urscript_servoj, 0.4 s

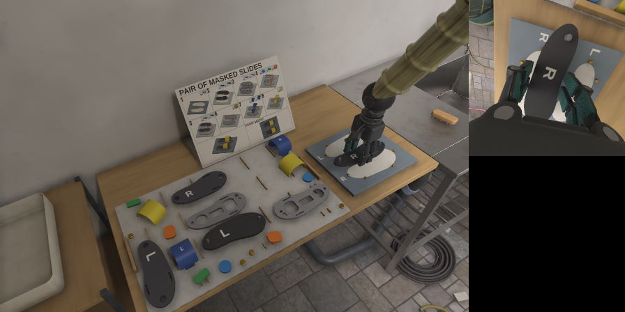R joints 171 36 -52 122 -29 -25 -84, 362 -691 87, 3 0 -100, 77 -63 3, 59. Torso joints 651. Base. Camera 392 133 853, 33 -62 -71, -91 -41 -7
servoj([2.9774, 0.6240, -0.9080, 2.1335, -0.5015, -0.4312, -1.4600])
rq_move(121)
set_torso([0.651])
set_base([0.000, 0.000, 0.0000])

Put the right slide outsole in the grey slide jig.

servoj([2.9356, 0.6167, -1.0259, 2.1436, -0.2979, -0.3556, -1.8346])
rq_move(128)
set_base([0.000, 0.000, -0.0001])
